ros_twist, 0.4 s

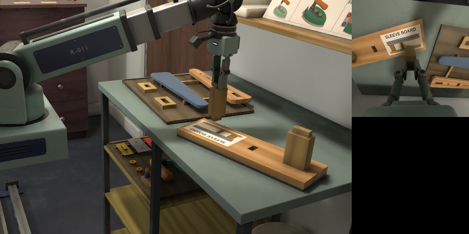R 566 -184 164, 1 1 -100, -11 99 1, 15. Base. Camera -73 -1108 506, 45 81 -38, 89 -46 5

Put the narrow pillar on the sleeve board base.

twist: {linear: {x: 0.028, y: -0.229, z: -0.003}, angular: {x: -0.01, y: 0.00, z: 0.30}}
gripper: {position: 0.007}
cmd_vel: {linear: {x: 0.000, y: 0.000}, angular: {z: 0.000}}
